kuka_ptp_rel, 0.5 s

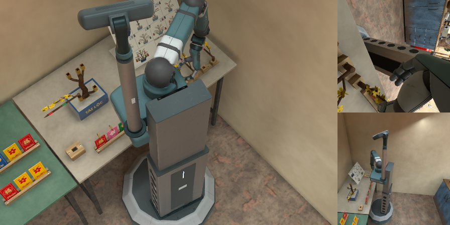R joints 51 78 84 66 105, 288 -235 155, 14 75 -65, -97 -3 -25, 48, tips 15 15 124, 21 78 125, 4 78 126. Torso joints 880. Base. Camera -871 437 2172, 43 -22 -88, -46 -89 -1

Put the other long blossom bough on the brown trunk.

PTP_REL {A1 7.18, A2 16.56, A3 -26.27, A4 17.12, A5 14.79}
GRIP(48.2)
